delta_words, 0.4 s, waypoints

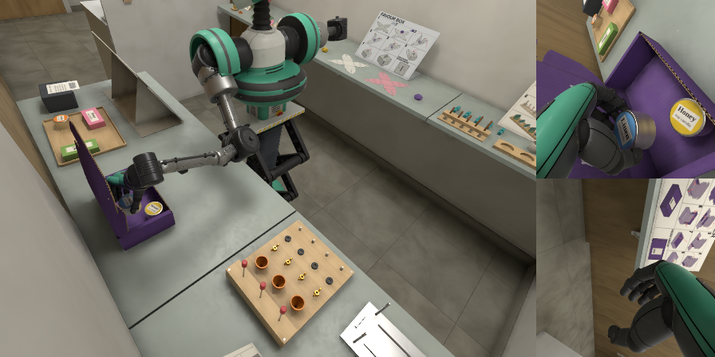R -106 667 1454, -62 59 52, -54 16 -83, 44, tips 15 17 124, 21 76 125, 4 76 126, -13 77 121, -28 79 109. L -328 652 476, -25 94 -23, 66 -1 -75, 45, tips 14 -17 124, 22 -79 125, 3 -76 126, -13 -70 121, -27 -72 109. Base. Camera 1574, 8 73 68, 99 -11 0

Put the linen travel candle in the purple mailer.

R right 0 tipaway 0 open 1t500499500i500499500m500500500r500500500l500500500 L left 2 down 54 near 6 ccw 1 close 14t503463489i499523495m501513497l500500500 B500500500
